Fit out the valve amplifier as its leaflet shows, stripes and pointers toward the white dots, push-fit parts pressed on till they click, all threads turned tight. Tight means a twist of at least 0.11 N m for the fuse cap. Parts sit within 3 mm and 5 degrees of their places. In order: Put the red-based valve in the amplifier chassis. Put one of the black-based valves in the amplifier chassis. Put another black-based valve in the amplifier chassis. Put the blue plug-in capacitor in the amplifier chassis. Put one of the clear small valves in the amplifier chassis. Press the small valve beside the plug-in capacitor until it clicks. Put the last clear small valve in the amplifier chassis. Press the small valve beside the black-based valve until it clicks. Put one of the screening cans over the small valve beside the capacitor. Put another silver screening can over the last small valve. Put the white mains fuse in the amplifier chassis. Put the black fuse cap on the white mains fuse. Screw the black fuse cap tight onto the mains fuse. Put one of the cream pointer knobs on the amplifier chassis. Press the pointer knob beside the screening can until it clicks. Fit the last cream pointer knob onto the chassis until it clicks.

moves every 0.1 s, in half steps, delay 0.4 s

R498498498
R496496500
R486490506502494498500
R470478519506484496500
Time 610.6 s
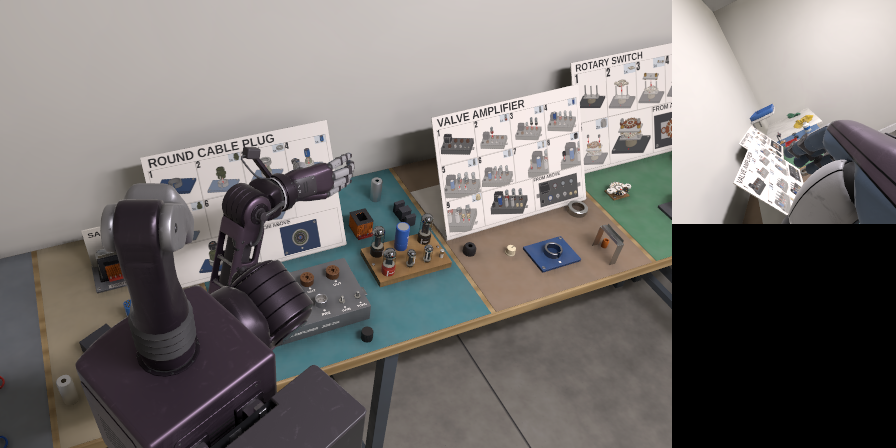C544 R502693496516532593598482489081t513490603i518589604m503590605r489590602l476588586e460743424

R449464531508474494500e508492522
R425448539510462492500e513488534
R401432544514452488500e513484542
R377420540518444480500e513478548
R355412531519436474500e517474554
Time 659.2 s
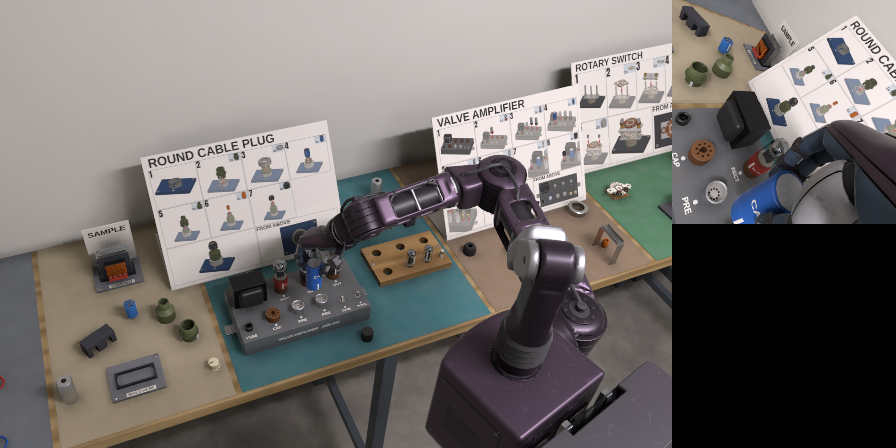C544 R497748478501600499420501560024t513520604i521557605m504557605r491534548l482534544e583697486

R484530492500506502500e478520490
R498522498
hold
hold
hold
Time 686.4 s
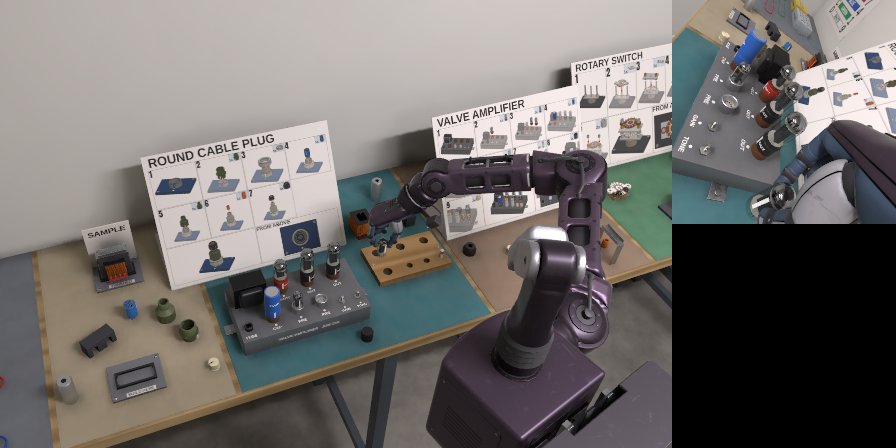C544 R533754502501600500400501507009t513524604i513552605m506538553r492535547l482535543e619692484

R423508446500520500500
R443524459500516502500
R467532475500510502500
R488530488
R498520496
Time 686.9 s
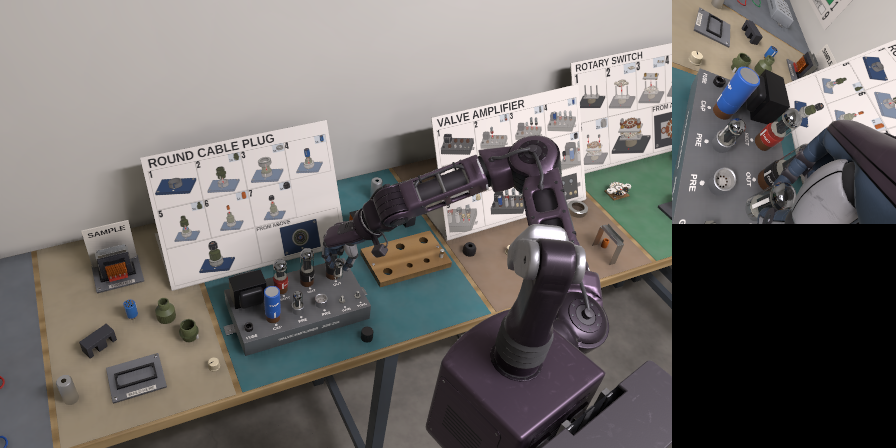C544 R510754485501600500403501526009t513524604i513552605m506538553r492535547l482535543e597686486

hold
R500502496
hold
hold
hold
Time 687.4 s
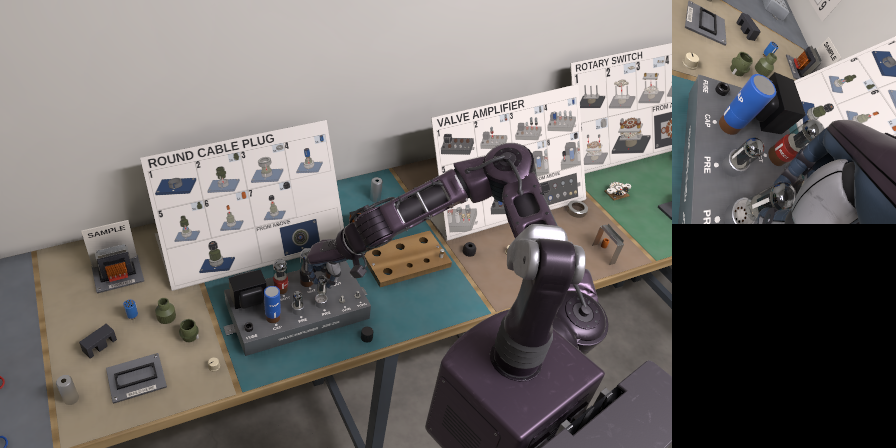C544 R504761481500600500405500532009t513524604i513552605m506538553r492535547l482535543e587690486

R498504498500504498500
R498508500500506496500
R498510498500506496500
R498510498
R500510498
R500510498
R500510496
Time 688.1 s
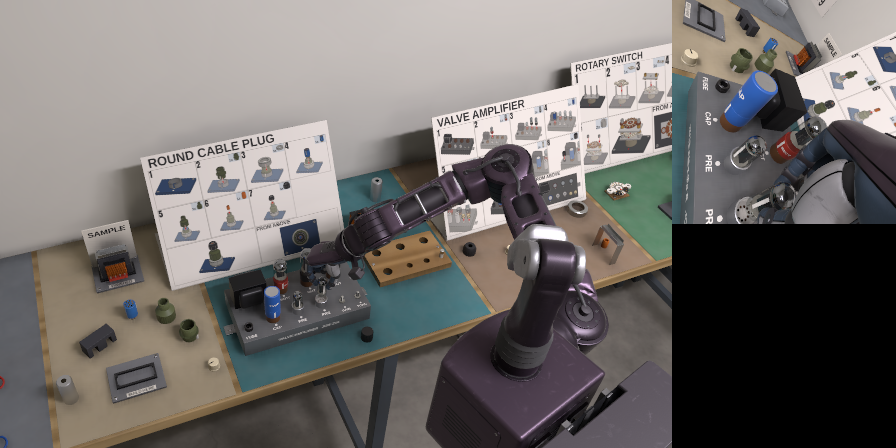C544 R503762481501600500406501534009t513524604i513552605m506538553r492535547l482535543e586691486

R500510496
R500510498
R500510498
R500508498
hold
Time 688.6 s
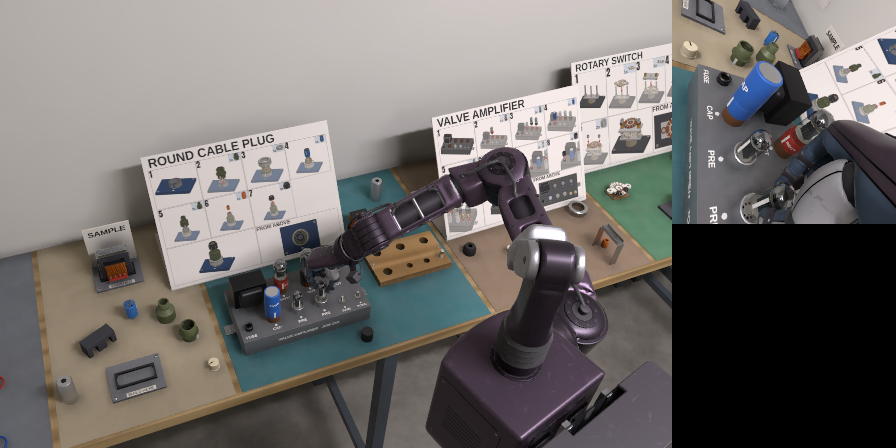C544 R503765481502600500406502535009t513524604i513552605m506538553r492535547l482535543e585693486

hold
hold
R500502498t501507498i501494498
R500504498t500501500i500499500
Rt500498500i500502500
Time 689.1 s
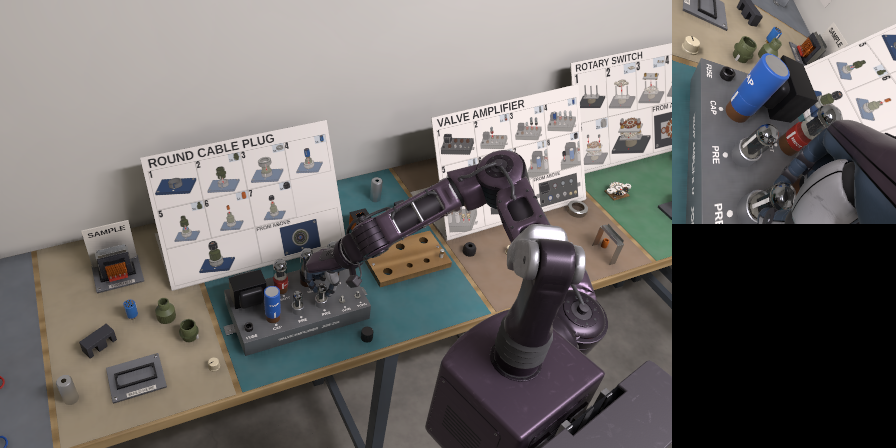C544 R503767481502600500406502535009t513524604i513552605m506538553r492535547l482535543e585695486

Rt500496500i500504500
Rt500495500i500504500
R498498498
R498490496t500498500i500503500m500499504r500499501l500499503e498488498
R500480496m500498506r500499505e496480496
R500470496i500502500m500498506r500499504l501498505
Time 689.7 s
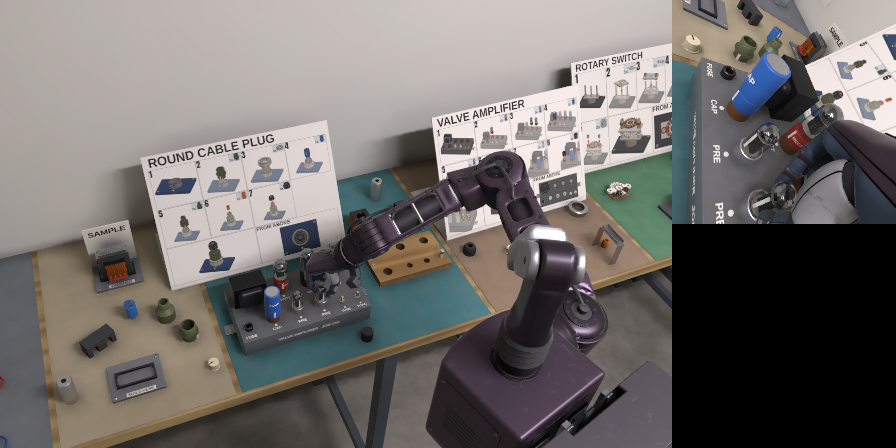C544 R503768481502600500406502535012t513522604i513555605m506538553r492535547l482535543e584695486

R502462496m499500505l500499502
R512468494m499500504r500500504l501498503
R522480488m500500502
R524490488m500500502r500500504
R520496490l500500501
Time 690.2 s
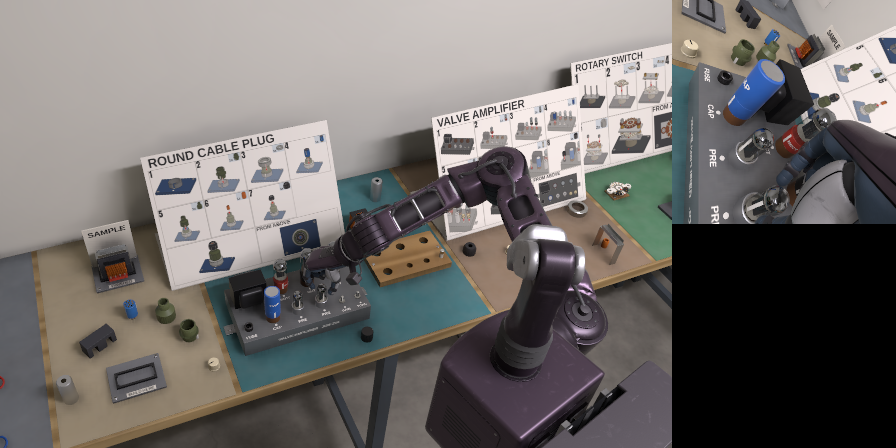C544 R503764481502600500407502535017t513519604i513559605m506536558r492534550l482534546e584692486

hold
R504500496
Rl500501501
hold
hold
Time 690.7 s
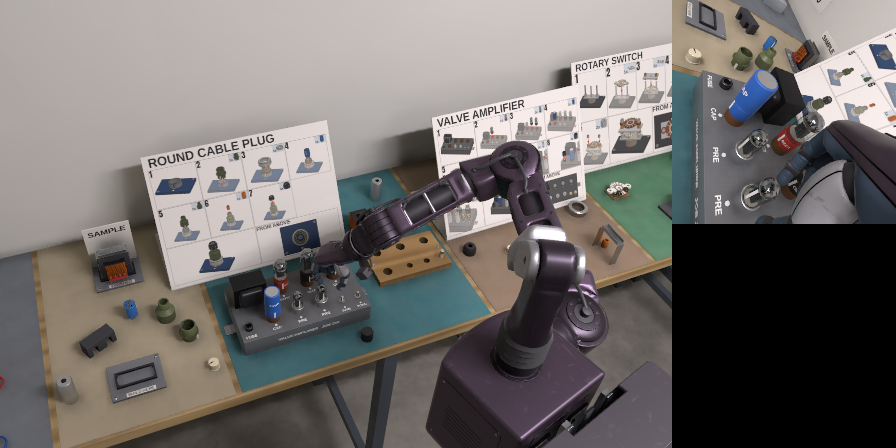C544 R508760480502600500406502535017t513518604i513560605m505536562r492534555l482532549e590689486

R500506498
R500512498
R500514496
R500516496
R500522498
R500526500
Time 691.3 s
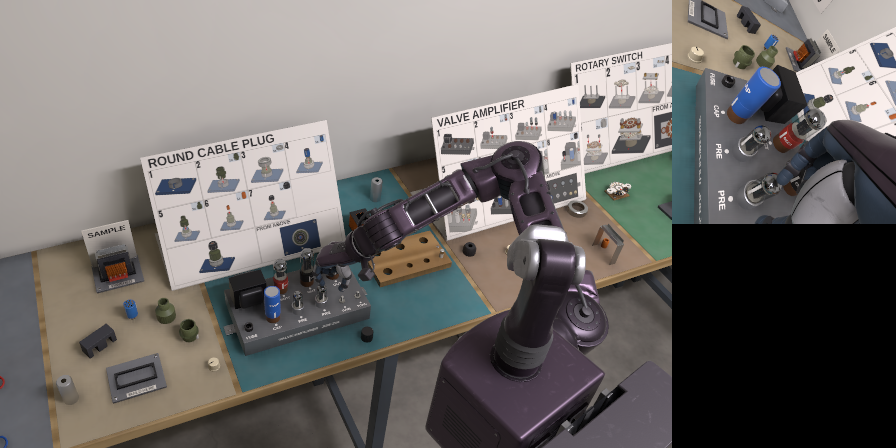C544 R509761479502600500406502535017t513518604i513560605m505536562r492534556l482533550e590689486

R502530502i499503501
R504534500i499504502
R504534498i500504502
R504532498
R504524498i500505502
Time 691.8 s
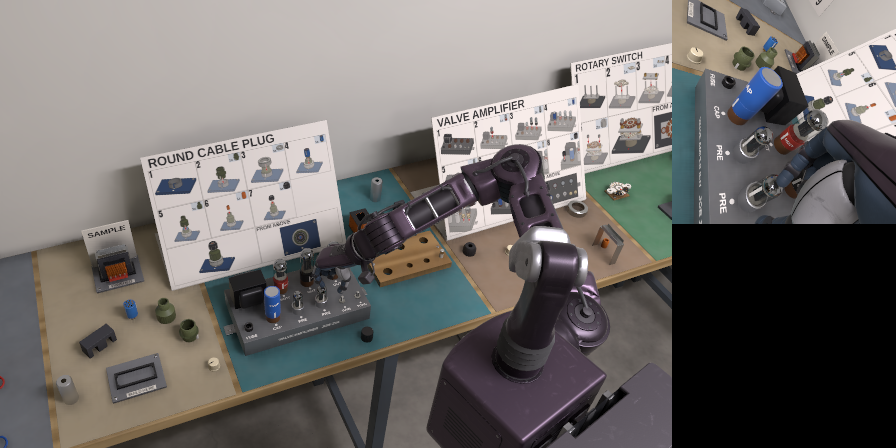C544 R508761479500600501406500535016t513518604i513558604m505536562r492534556l482533550e590691487

R502514498
R502502500i500504502
R500490498e496480496
R498484498
R498482498i501500500
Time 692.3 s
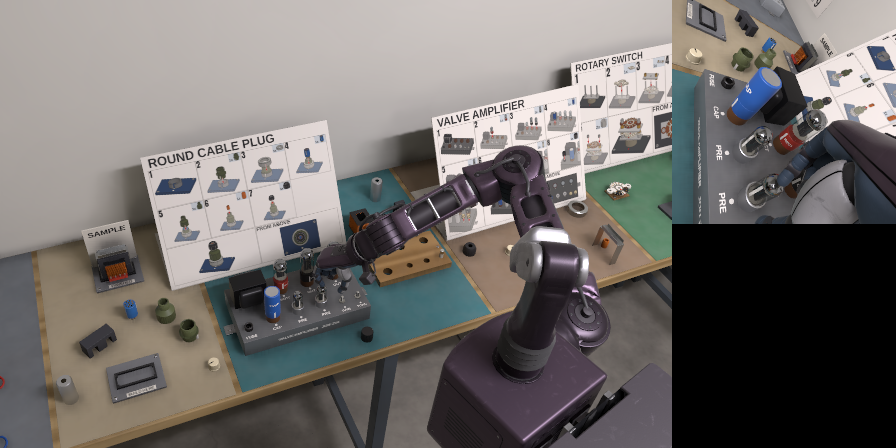C544 R508761479499600501406499535017t513518604i512559605m505536562r492534556l482533550e590692487

Ri500498499
Ri500497499
R500498498
hold
hold
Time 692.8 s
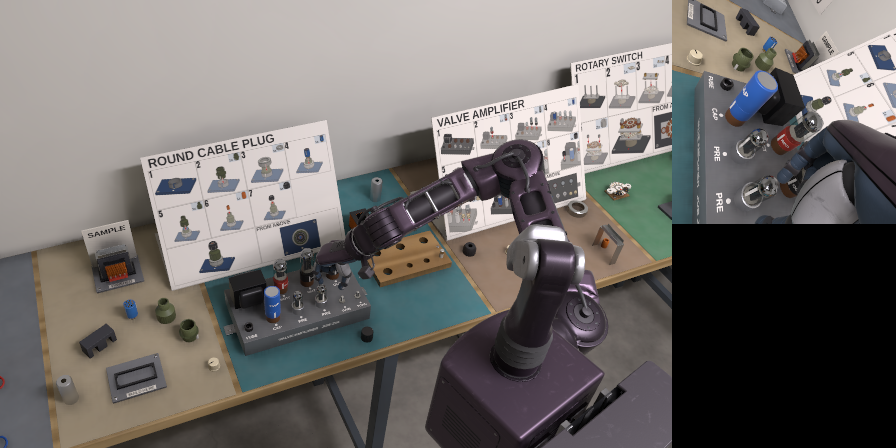C544 R508759479502600500406502535018t513518604i513562606m505536562r492534556l482533550e590688486

R504494502502502500500t500493500i500507500
R510486508504502502500
R518474518506504506500i500506500
R529464527510504510500t500497500
R539452537512506514500
R545444545516508516500
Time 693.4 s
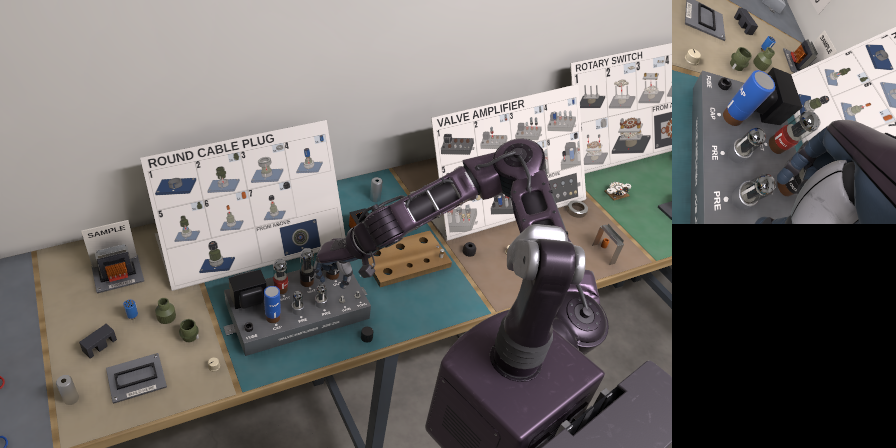C544 R509758480502600501407502536022t513515604i513563606m505536562r492534556l482533550e591688486

R547440549518508516500e580490488
R547442547516508516500e576492485
R541448541514508514500
R533458531512506510500
R520472522508504508500
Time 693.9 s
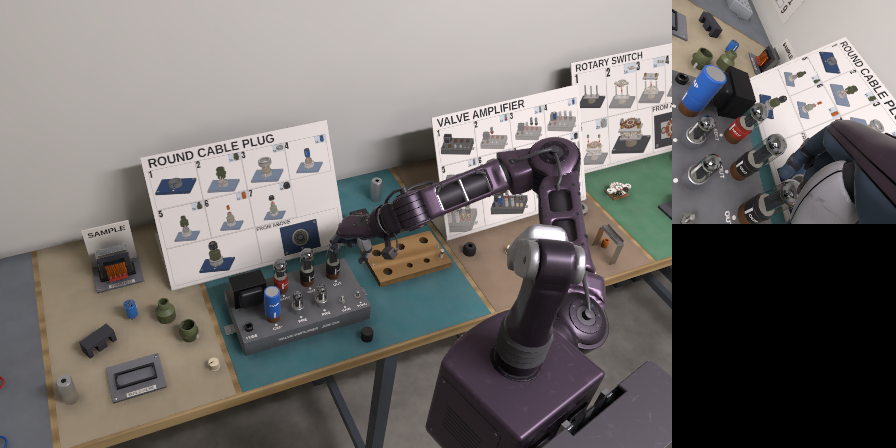C544 R518746490491599512409487540028t512511604i513567605m505536562r492534556l482533550e605686485

R512482514506502506500
R506490506
hold
hold
R498500498
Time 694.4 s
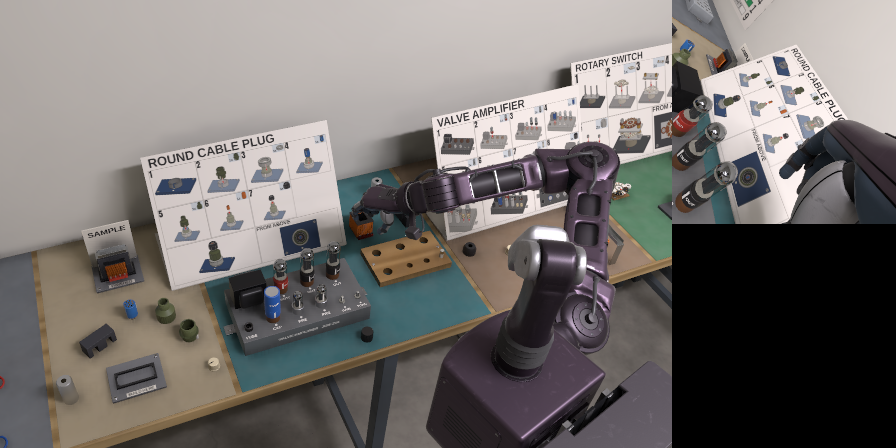C544 R527735500482596523414474543028t512511604i513567605m505536562r492534556l482533550e620686482

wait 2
B500499501
B502495510
B506488527
B509480544
B512474555
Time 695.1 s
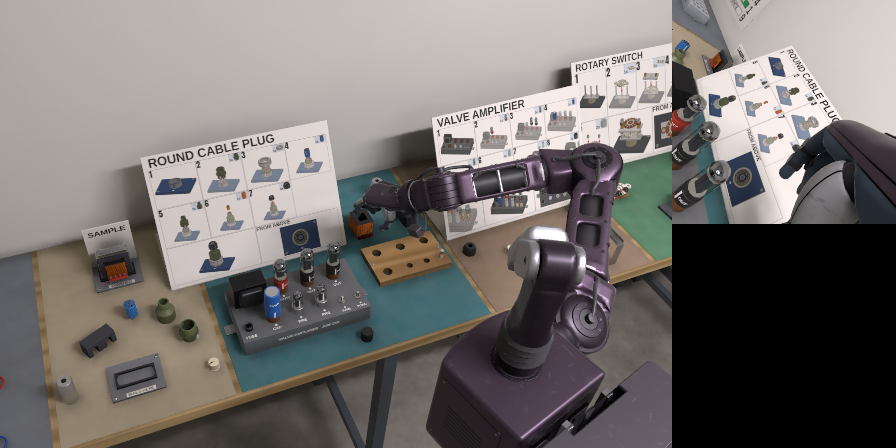C544 R527734500482595524414473543028t512511604i513567605m505536562r492534556l482533550e622686481

B513473559
B512475555
B509480545
B505487527
B502495510
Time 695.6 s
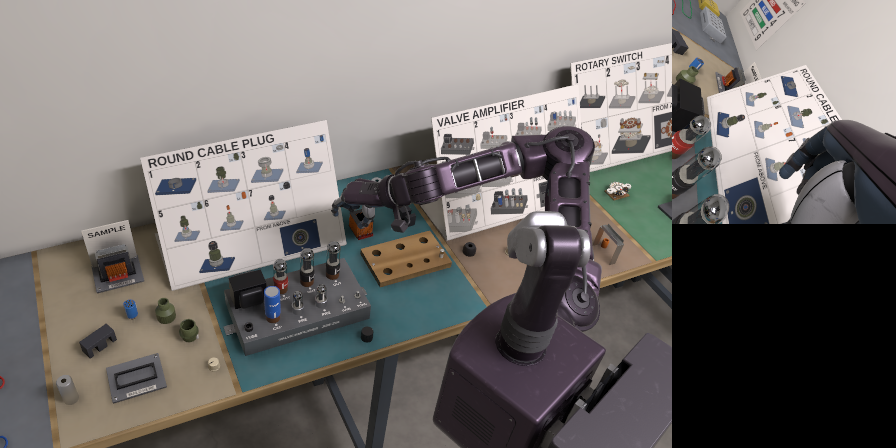C544 R515734502478595521409473530028t512511604i513567605m505536562r492534556l482533550e613686494

hold
hold
hold
hold
hold
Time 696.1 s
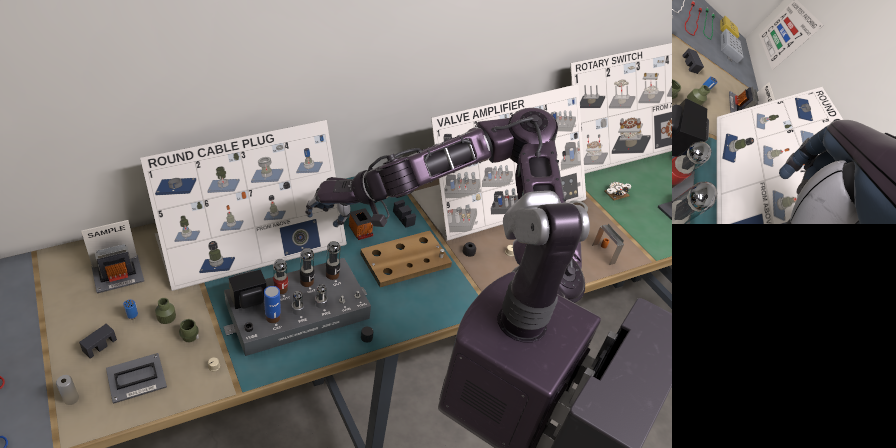C544 R504735501476595518406473519028t512511604i513567605m505536562r492534556l482533550e600686507

hold
hold
R504504506500504500500
R510508518500508502500
R519516538500514502500
R527524553500522502500
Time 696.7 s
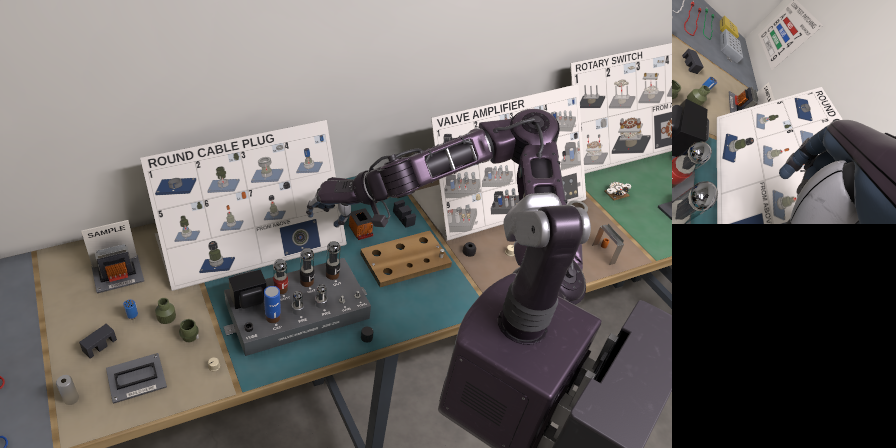C544 R504734501476595518406473520028t512511604i513567605m505536562r492534556l482533550e600686507

R533534571500530504500
R540538583498534504500
R544540589498536504500e532528499
R546542593496538502500e524520498
R544542593494538502500e516516498
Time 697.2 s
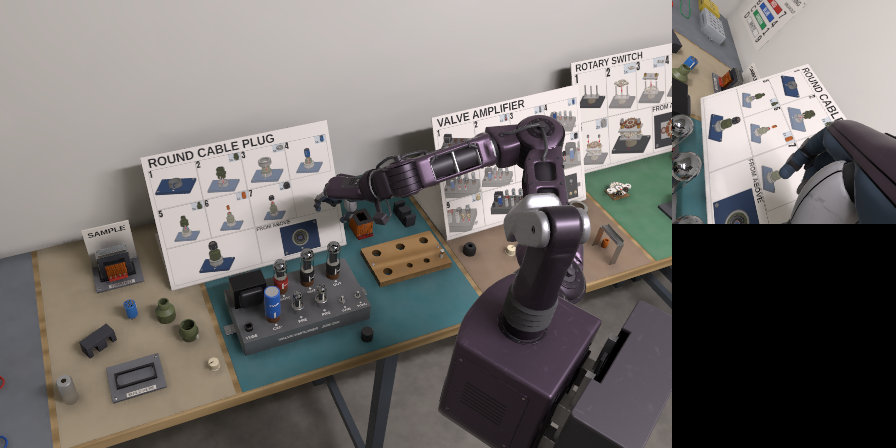C544 R509739511477595521410471531028t512511604i513567605m505536562r492534556l482533550e604690507

R544542593494538500500
R544540593492538498500
R544540593490540498500
R542540593488538498500
R540540589488538498500
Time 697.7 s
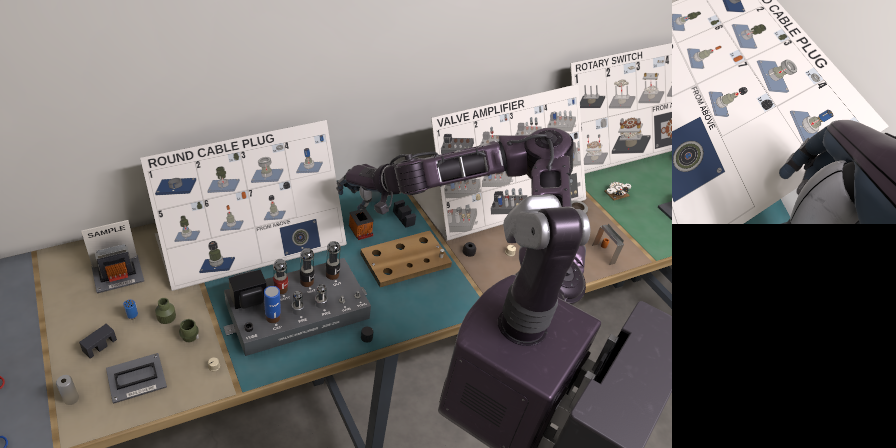C544 R519749533481595523424471558028t512511604i513567605m505536562r492534556l482533550e611696507

R540538587486536496500e464502507
R538534583486534496500e458502507
R531528571488530496500e462514505
R525526558490524496500e464526505
R519518540492518498500
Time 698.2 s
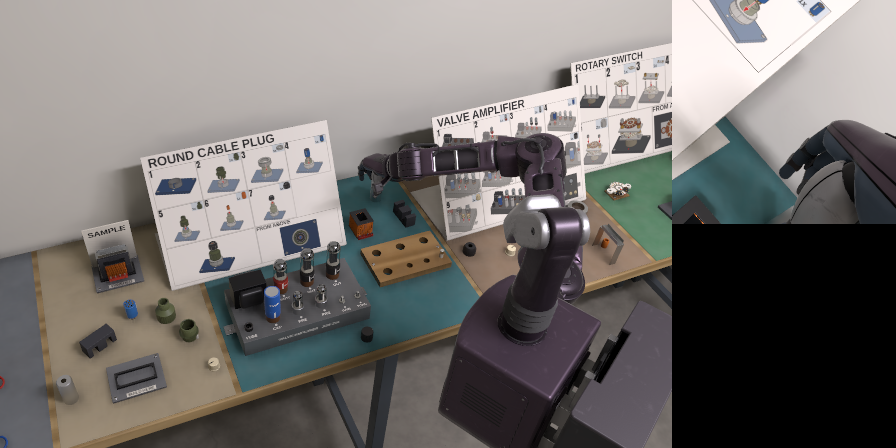C544 R532761560491598518451480585028t512511604i513567605m505536562r492534556l482533550e608700508

R513510526496512498500
hold
hold
hold
R500498498
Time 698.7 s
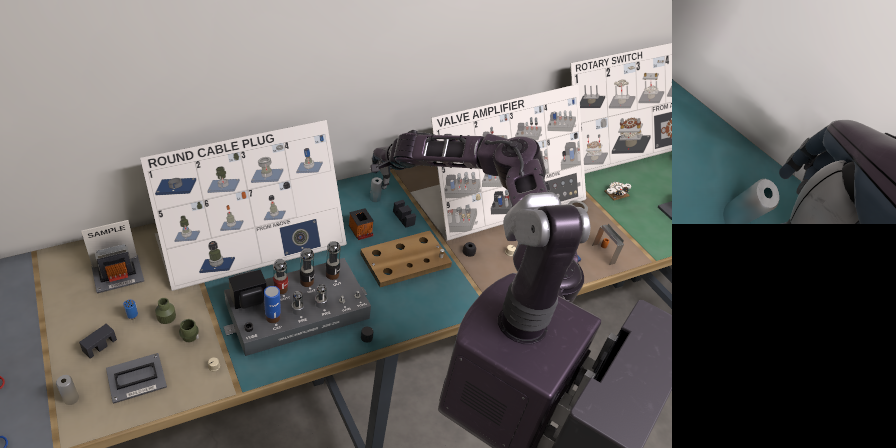C544 R539768576496600508470491595028t512511604i513567605m505536562r492534556l482533550e599704509

hold
R498500500498500498500
R496504504494500498500
R494510510490500496500
R492518512488500494500
R492530506490500496500
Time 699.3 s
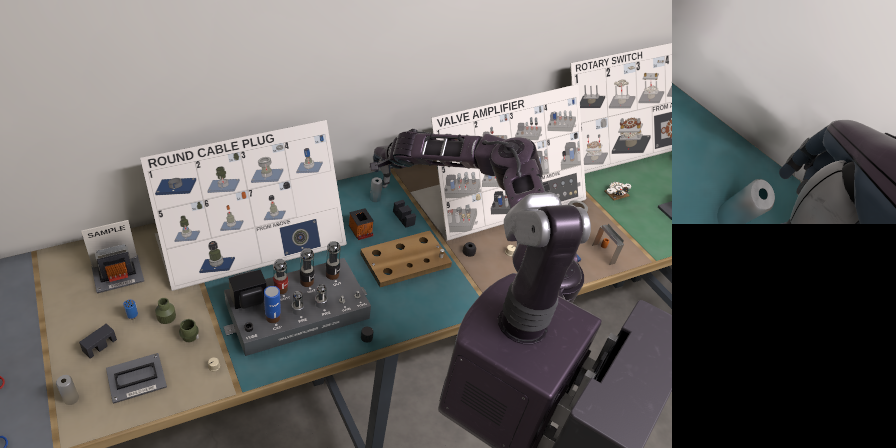C544 R540768577497600508472491595028t512511604i513567605m505536562r492534556l482533550e597704509

R496538500t500506500i500495500
R500532498
R502522496i500495500
R502510496t500504500i500494500
Rt500504500i500494500
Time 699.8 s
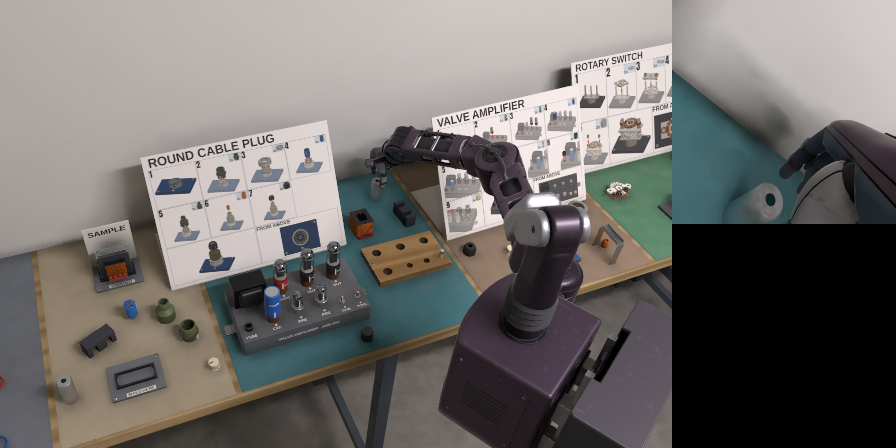C544 R538773579500600500471500596028t512511604i513567605m505536562r492534556l482533550e589708509

Rt500504500i500494500
Rt500504500i500494500
Rt500503499i500495499
Rt501509498i501490497m500500498r500500498l500500498
Rt501515496i502485495m500500497
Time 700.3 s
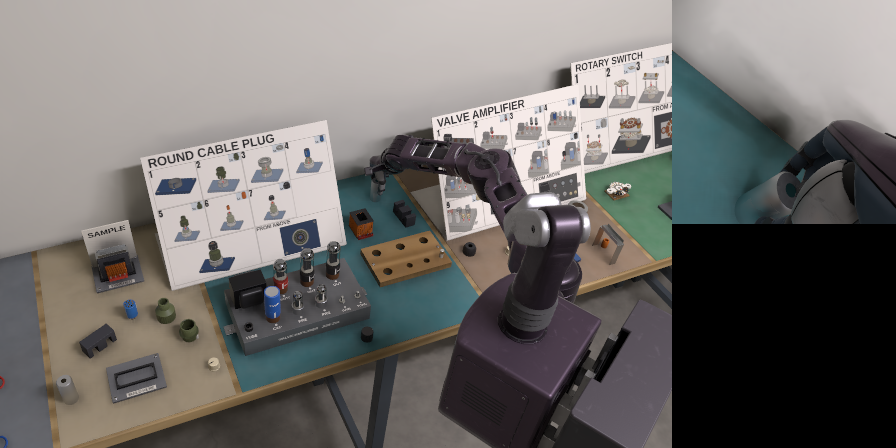C544 R538778579500600500471500596017t513518604i513559606m505536562r492534556l482533550e587711509

Rt501516496r500500497l501500498
Rt501517496i502486496m500500497l501500498
Rt501516496m500500497r499500498
Rr499500498l500500498
Ri502485496m500500497r500500498l500500498
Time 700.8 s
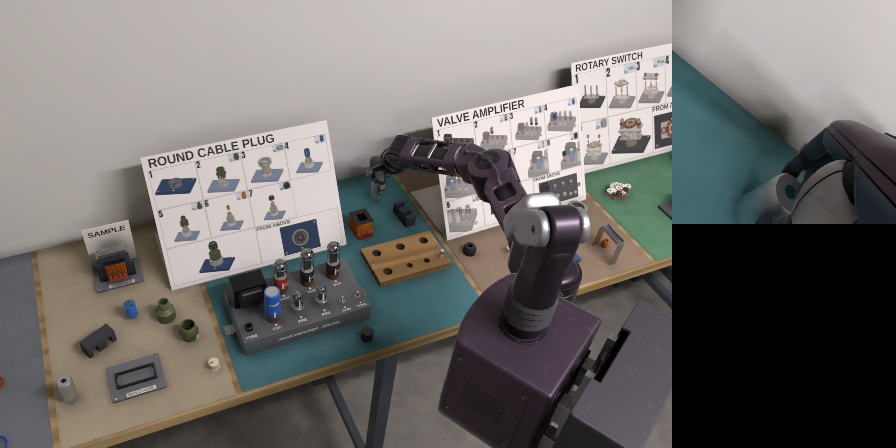C544 R538778579500600500471500596014t513519604i513556605m505536560r492534554l482533549e587711509

hold
R500488496m500500498r500500498l500500498
R500474496m500500498r500500498
R500454498
R502434498e516462504
R500414496m500501499r500501499l500501499
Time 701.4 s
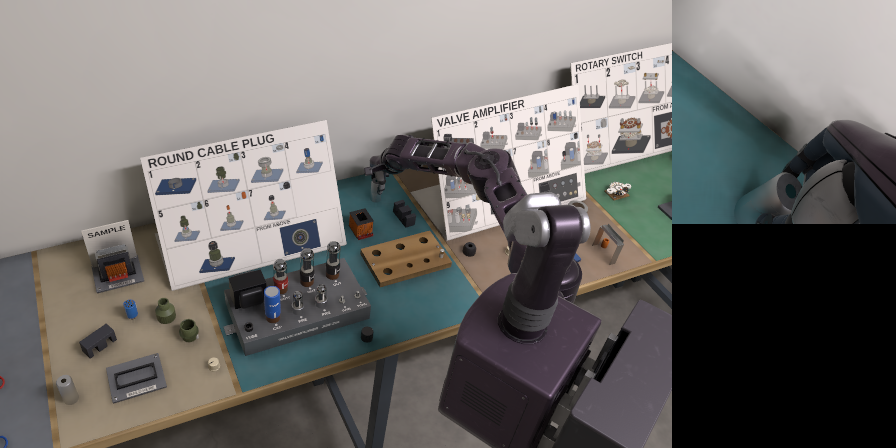C544 R538778579500600500471500596014t513520604i512556606m505537555r492534550l482533545e587711509

R500398496
R500390496
R498390492500498500500
R487400472500494500500r499501499l500501499
R479418446500490500500e524456496
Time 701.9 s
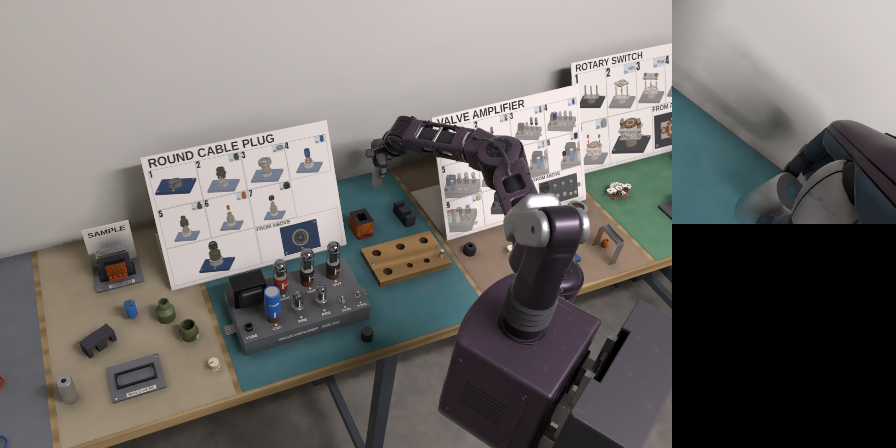C544 R538762579500600500471500596014t513520604i512556606m505537553r492534548l482534544e591703509

R466448421500484500500e532464493
R458478405500480500500
R454496397500478500500
R454500395500476500500
R454500395498476500500
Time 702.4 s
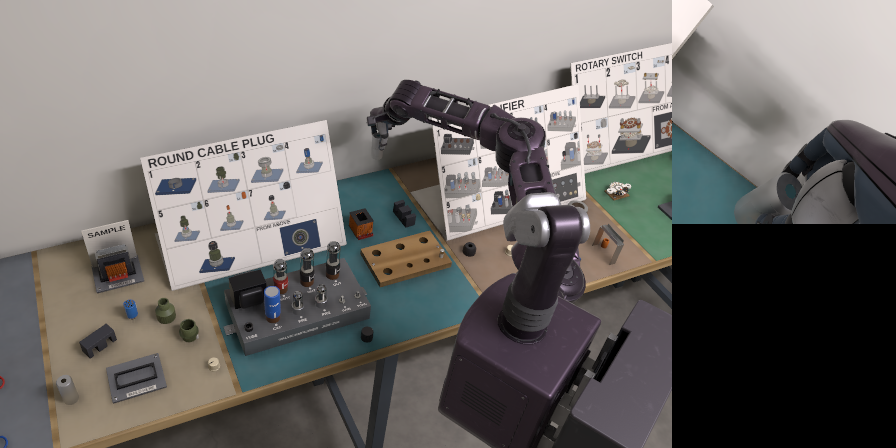C544 R535738572500600500466500594015t513520604i512556606m505538553r491535547l482535543e596692508

R452500395498476500500e496488498
R452500395498478500500e488486498
R454500395498478500500e482488498
R454500395498478500500e476490498
R454500395500478500500e470490499
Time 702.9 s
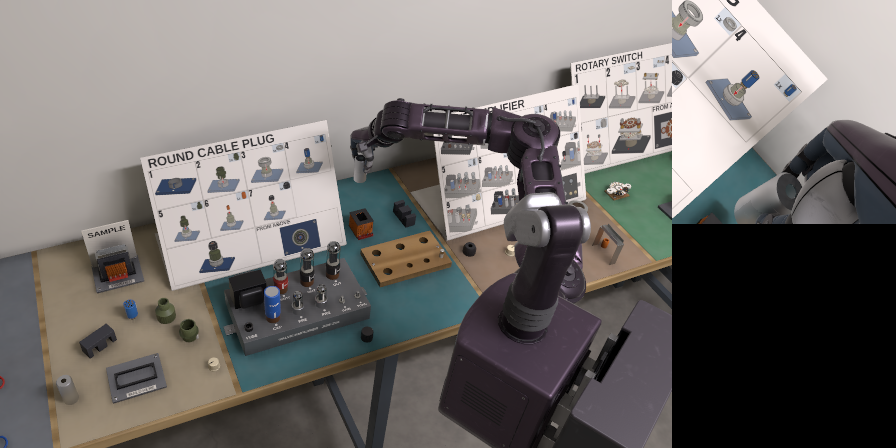C544 R523736546500600501448499585015t513520604i512556606m505538553r491535547l481535542e601689508

R454500395500476500500e462486497
R454500397498476500500
R454498397498478500500
R454498395500478500500
R454500395500478500500e440484487
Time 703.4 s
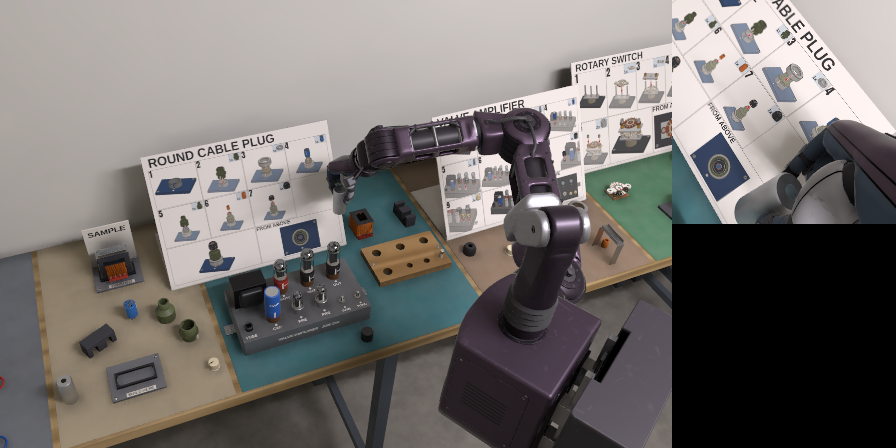C544 R511737519500600501432499573015t513520604i512556606m505538553r491535547l481535542e596686507

R454502399498478500500e438484483
R456512403498478500500e438492483
R462526413500480500500e438504483
R475544438500486500500e452518491
R487556466e470528499
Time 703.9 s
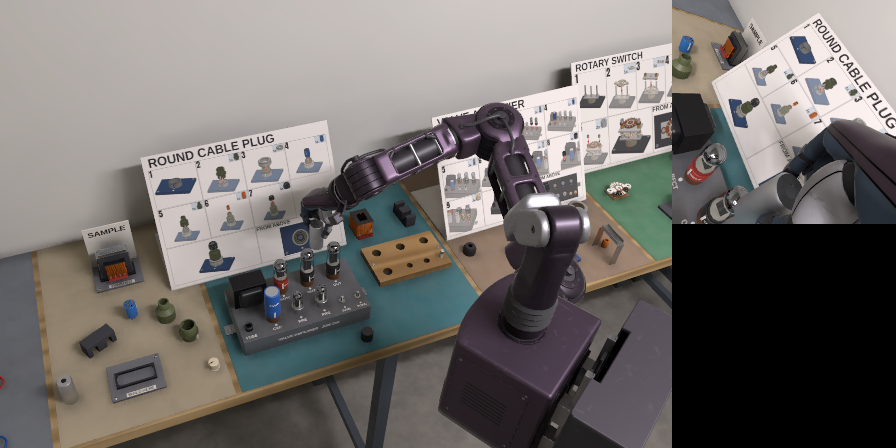C544 R499737492500600501419500558015t513520604i512556606m505538553r491535547l481535542e582682505

R496548488
R498532496
R500514496
R500504496
hold
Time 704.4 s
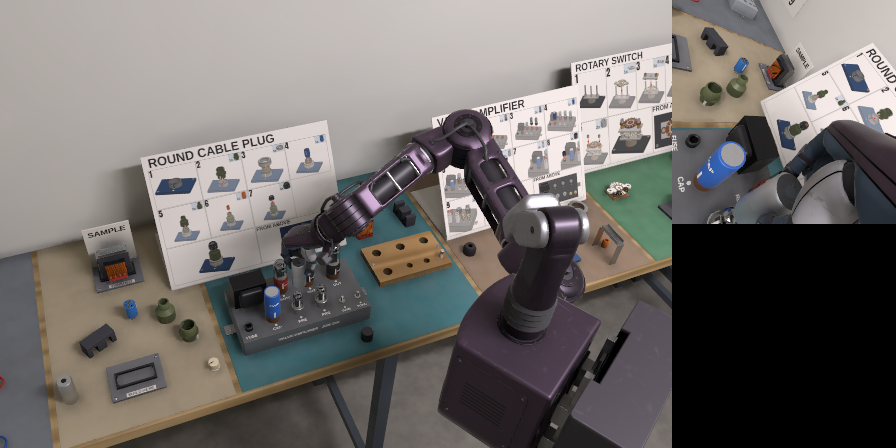C544 R492747477501600500412501548015t513520604i512556606m505538553r491535547l481535542e568684502

hold
R500506500500498502500
R500514500500498504500
R500526500500500504500
R500534498
R500538498
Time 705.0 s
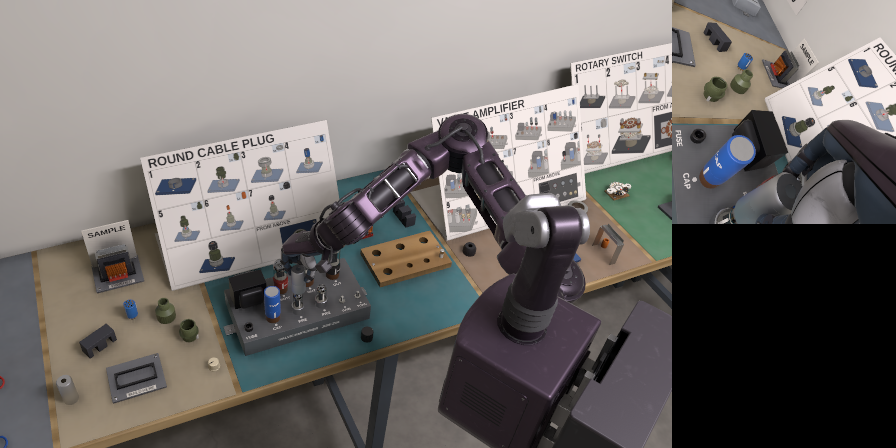C544 R492750476500600500412500548015t513520604i512556606m505538553r491535547l481535542e567686502

R500538498
R500530498
R500520498
R500510496t500515496i503484495r500501500
hold
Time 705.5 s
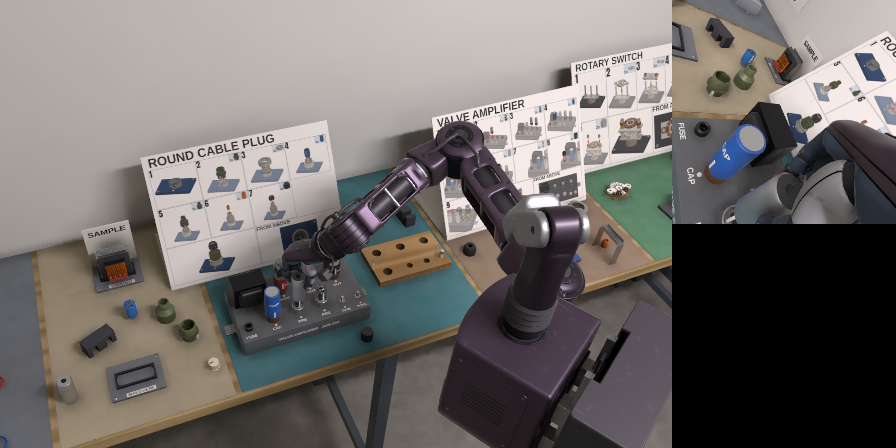C544 R492757477498600500412499547015t513520604i512556606m505538553r491535547l481535542e566692503

hold
R500498498
hold
hold
R500498498502500500500
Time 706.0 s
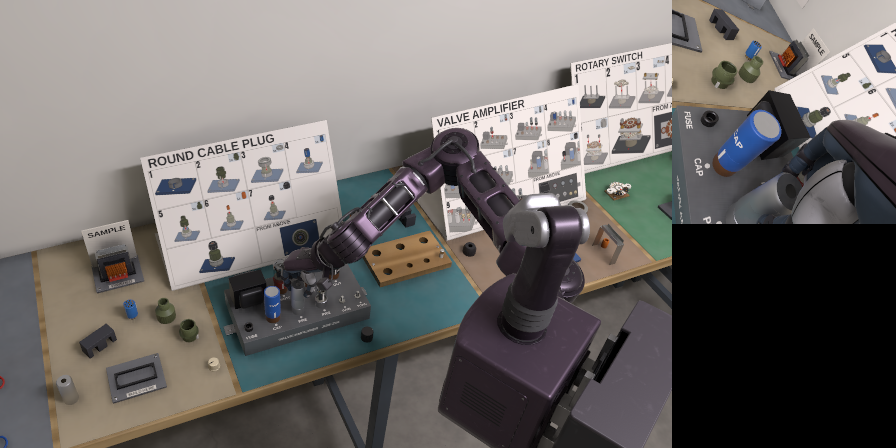C544 R491762477498600500412499547015t512520604i513556606m505538553r491536547l481535542e565695503

R500500498e494494496
R500506496t503515496
R500510496
R500510498
R500510498
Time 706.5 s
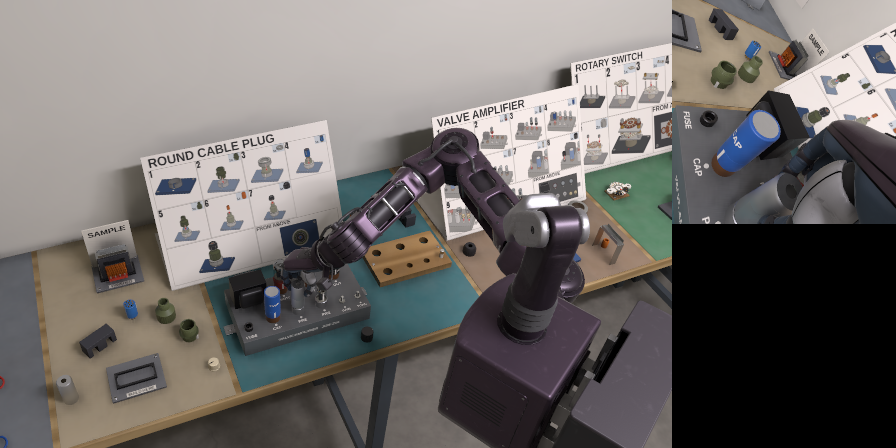C544 R491762477498600500412498547014t511520604i514556606m505538553r491536547l481535542e565695503

R500510498
R500510498
R500510498
R500508496
hold
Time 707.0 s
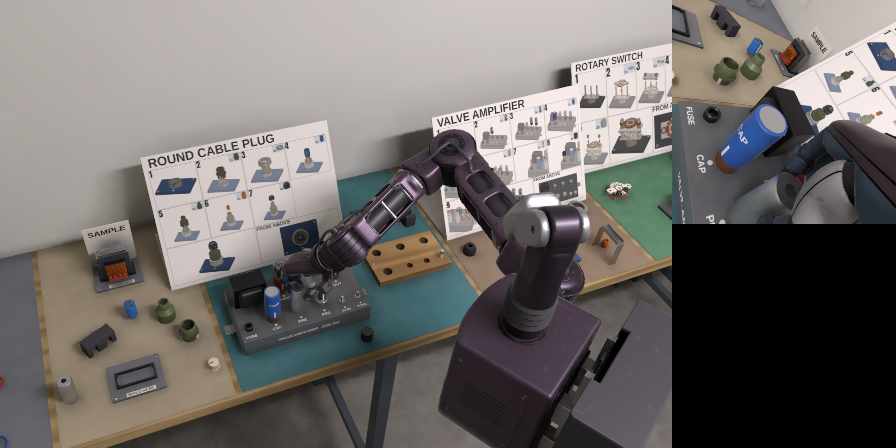C544 R491764477498600500412498547015t512520604i514556606m505538553r491536547l481535542e564696503

hold
hold
R500508498
R500518498
R500522498
